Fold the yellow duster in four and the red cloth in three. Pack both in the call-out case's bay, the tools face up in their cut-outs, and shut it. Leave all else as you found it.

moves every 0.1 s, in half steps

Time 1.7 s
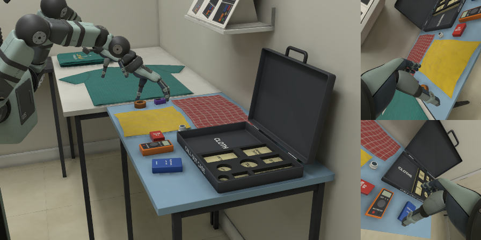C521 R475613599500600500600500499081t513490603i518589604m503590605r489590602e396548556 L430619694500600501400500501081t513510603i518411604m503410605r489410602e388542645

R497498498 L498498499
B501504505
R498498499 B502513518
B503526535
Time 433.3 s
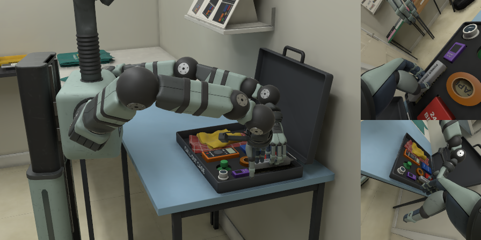C521 R546633508500600500520500598075t513495604i517583605m503583606r489584602e475565470 L567652553493600502481497598017t512475604i518445605m504446605r490447602e503593610

L494496506
hold
hold
L496500502498498499500
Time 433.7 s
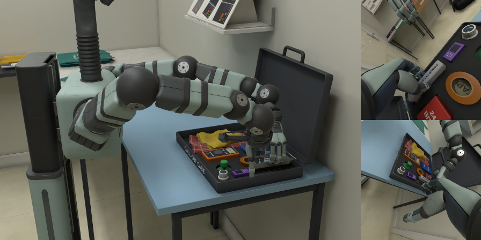C521 R546633508500600500520500598075t513495604i517583605m503583606r489584602e475565470 L566651553493600502481497598017t512475604i518445605m504446605r490447602e503592610

L497502501
L498504499498496496500
L497504498498496496500
L498502499497496498500
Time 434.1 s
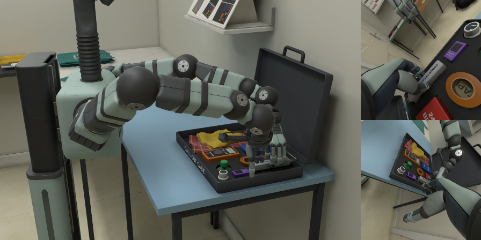C521 R546633508500600500520500598075t513495604i517583605m503583606r489584602e475565470 L567653553495600500478499598017t512475604i518445605m504446605r490447602e503591611

L498502499
L496500502498498499500
L496498502
Lt500485496
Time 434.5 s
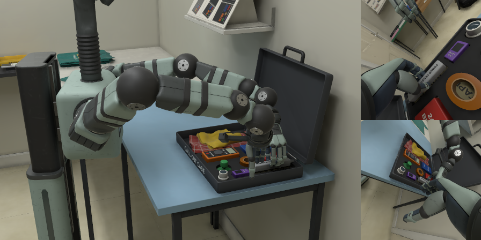C521 R546633508500600500520500598075t513495604i517583605m503583606r489584602e475565470 L567653552496600499477500597017t512475604i518445605m504446605r490447602e503591611

hold
hold
hold
L495500501500498500500
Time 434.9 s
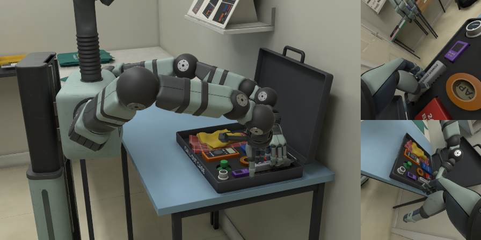C521 R546633508500600500520500598075t513495604i517583605m503583606r489584602e475565470 L567653552496600499477500597017t512476605i518446605m504446605r490447602e503591611

L495502501
L496502502
L496504502
L496504502
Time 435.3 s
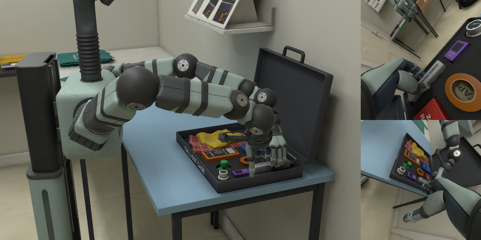C521 R546633508500600500520500598075t513495604i517583605m503583606r489584602e475565470 L567654552496600499476500597017t512476605i518446605m504446605r490447602e503591611

L496502502
L496502502
L496502502
L497502501
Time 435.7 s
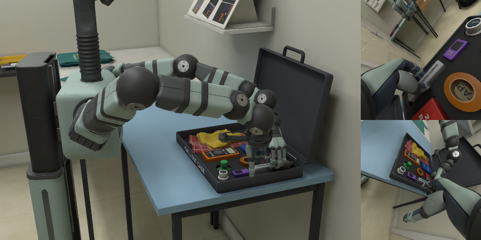C521 R546633508500600500520500598075t513495604i517583605m503583606r489584602e475565470 L567655552496600499476500597017t512476605i518446605m504446605r490447602e503591611

hold
L496500502
hold
hold
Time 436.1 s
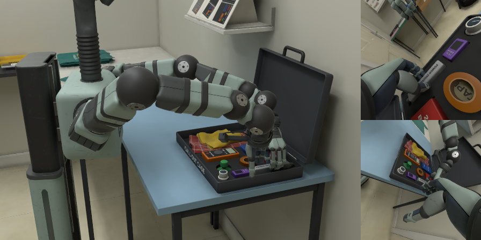C521 R546633508500600500520500598075t513495604i517583605m503583606r489584602e475565470 L567656552496600499476500597017t512476605i518446605m504446605r490447602e503592611

Lt501484495
hold
Lt500488496i500506498m500503499
Lt500496499i500502500m500501500r500501500
Lt499500500i500499500m500499500r500499500
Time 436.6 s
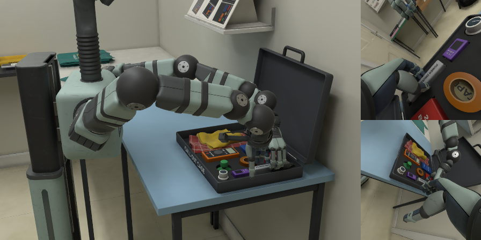C521 R546633508500600500520500598075t513495604i517583605m503583606r489584602e475565470 L567656552496600499476500597018t513476604i518445605m503446605r490447602e503592611

Lt500501500
Li500499500m500499500r500499500
Lt500501500i500499500m500499500r500499500
Lt500503500i500497500m500497500r500497500
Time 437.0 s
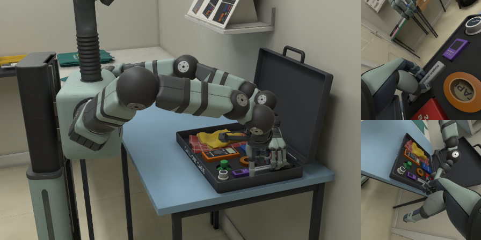C521 R546633508500600500520500598075t513495604i517583605m503583606r489584602e475565470 L567656552496600499476500597021t513478605i518444605m503444605r490445602e503592611

Lr500497500
Lt500503500r500496500
Lt500501500m500499500r500497500
Lm500499500
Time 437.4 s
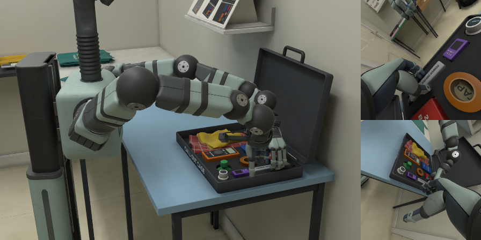C521 R546633508500600500520500598075t513495604i517583605m503583606r489584602e475565470 L567656552496600499476500597027t512481605i518441605m503442605r490441602e503592611

hold
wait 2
L496488502
L496478502
L495468504
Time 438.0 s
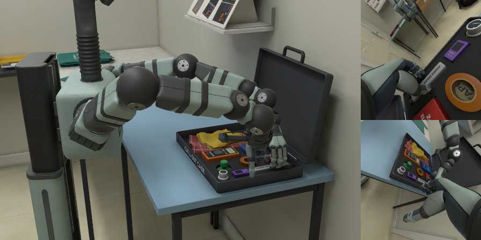C521 R546633508500600500520500598075t513495604i517583605m503583606r489584602e475565470 L567653552496600499476500597027t512481605i518441605m503441605r490440602e503590611

L493466503
L495472501
L496480502
L496488502
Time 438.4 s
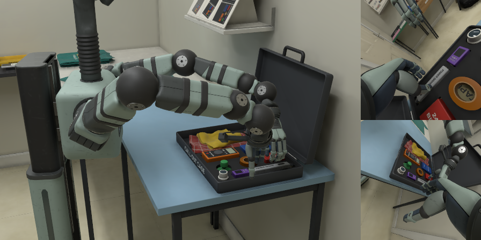C521 R546633508500600500520500598075t513495604i517583605m503583606r489584602e475565470 L566648552496600499476500597027t512481605i518441605m503441605r490440602e502587611

hold
L496498502
hold
L495498504t500501500i500498500m500498500r500498500
L485488517500496500500t500505500i500495500m500495500r500495500
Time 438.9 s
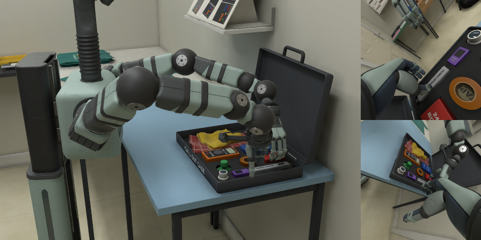C521 R546633508500600500520500598075t513495604i517583605m503583606r489584602e475565470 L566647553496600499476500597028t512481605i518441605m503440605r490440602e502586612

L473478530500494500500t500508500i500492500m500492500r500492500
L454470549500492500500t500511500i500490500m500490500r500490500
L440468565500492500500i500492500m500492500r500492500
L435474573499494502500
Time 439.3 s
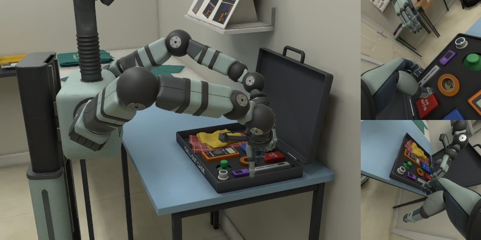C521 R546633508500600500520500598075t513495604i517583605m503583606r489584602e475565470 L558642563496600499470500595048t512491605i518430605m503430605r490430602e496569620

L435484578e462440556
L438490577e462450556
L438490577e459456553
L436490576
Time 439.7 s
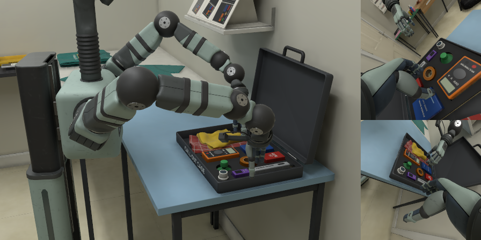C521 R546633509500600500520500598075t513495604i517583605m503583606r489584602e475565470 L544639580495600499469500595052t512493605i518428605m503428605r490428602e486556632

L438492577
L439494578
L441494579
L440494581
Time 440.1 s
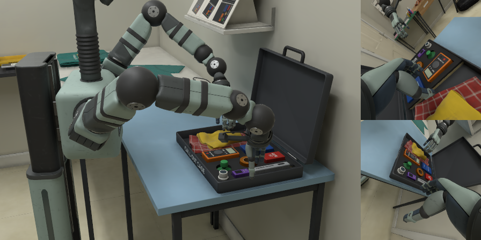C521 R546633508500600500520500598075t513495604i517583605m503583606r489584602e475565470 L531638597495600499469500595052t512493605i518428605m503428605r490428602e475549642

L438496580
L439496578
L441496579
L443496580502502501500
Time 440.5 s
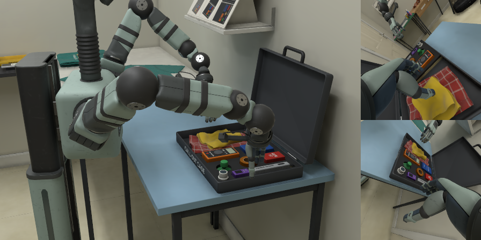C521 R546633509500600500520500598075t513495604i517583605m503583606r489584602e475565470 L518637615495600498469500595052t512493605i518428605m503428605r490428602e462545651

L443496580
L443496580500498500500
L443496580498496499500e451490515
L442496582496492495500e475484480
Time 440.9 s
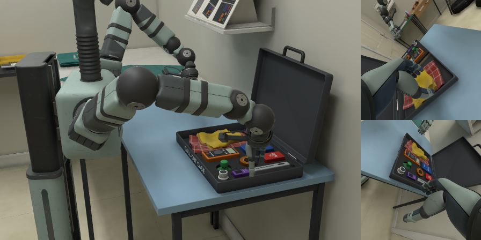C521 R546633509500600500520500598075t513495604i517583605m503583606r489584602e475565470 L506636632496600498468501595052t512493605i518428605m503428605r490428602e450542657

L443496584494488494500e492484467
L444496583492482493500e495492485
L444498583491478492500e493500508
L449498577491478492500e493506519
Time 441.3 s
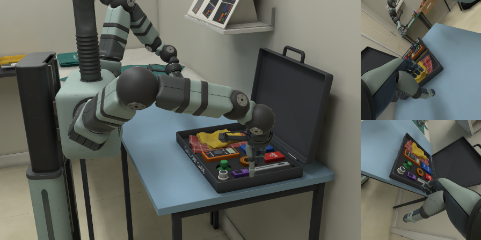C521 R546633508500600500520500598075t513495604i517583605m503583606r489584602e475565470 L494635650503600491456509589052t512493605i518428605m503428605r490428602e447540654

L454498568491482492500e494512526
L466500549492486493500e500512523
L478500533495490497500e507510516
L488500516498494499500e508506507
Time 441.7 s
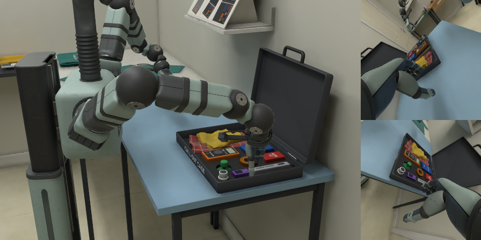C521 R546633509500600500520500598075t513495604i517583605m503583606r489584602e475565470 L487635661509599486447517583052t512493605i518428605m503428605r490428602e447542659

hold
hold
hold
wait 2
L500500500
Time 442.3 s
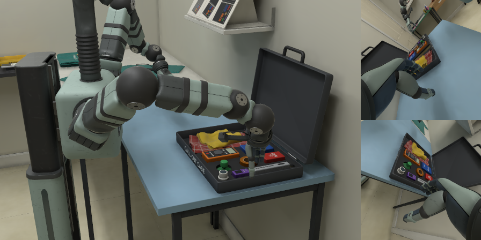C521 R546633509500600500520500598075t513495604i517583605m503583606r489584602e475565470 L486635662509599486446517583052t512493605i518428605m503428605r490428602e447542659

L501500498
hold
hold
hold
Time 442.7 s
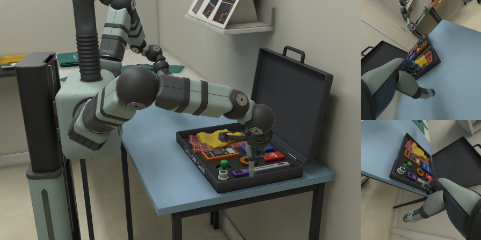C521 R546633509500600500520500598075t513495604i517583605m503583606r489584602e475565470 L486635662509599486446517583052t512493605i518428605m503428605r490428602e447543659

R498488511505504499500t500504500i501497500m500498499r500497500
R501476522511508497500t500507500i501493500m500494499r500493500
R505462535515514495500t500510500i500491500m500491500r500490500
R506452545517520494500t500510500i500490500m500490500r500489500
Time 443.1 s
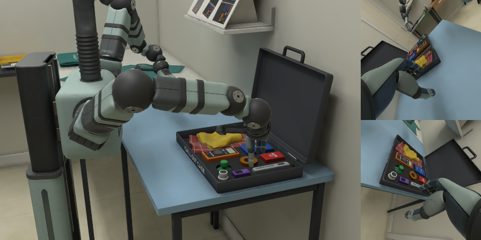C521 R547627515503600509528491596059t513504605i518575605m503576605r489575602e474566468 L486635662509599486446517583052t512493605i518428605m503428605r490428602e447543659

R506450552520522493500t500511500i500489500m500489500r500489500
R507448558520522493500t500511500i500489500m500489500r500489500e491514483
R509448563519522492500t500510500i500490500m500489500r500493500
R509450566517522491500t500508499i500495500m500498500r500495500
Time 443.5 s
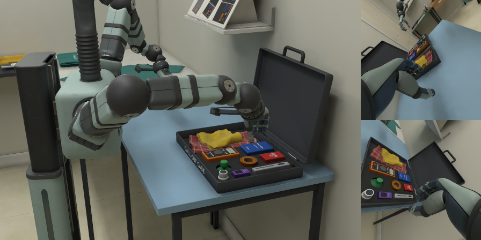C521 R549616529511597522543475587033t513516605i518562606m503562605r490563602e471568465 L486635662509599486446517583052t512493605i518428605m503428605r490428602e447542659

R508450572517520491500t500498500i500499500m500499500r500499500
R506452576514520492500t500499500i500498500m500498500r500497500
R506454576512520491500t500503500i500497500m500499500
R505454578512520491500t502520495i500488497m500495498
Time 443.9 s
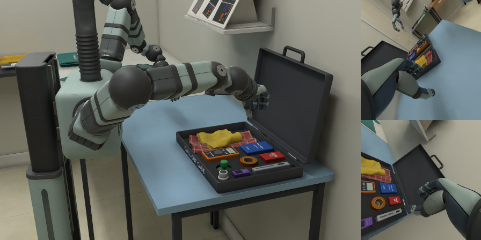C521 R552605546521593530554463576029t513519604i518559605m503562605r490560602e472564468 L486635662509599486446517583052t512493605i518428605m503428605r490428602e447542659

R506456580512520491500t500501500i500499500m500499500
R506458580511520490500t500497501i500503501m500499501
R508458580509520489500t499492502i500506501m500500501
R510458581509520489500
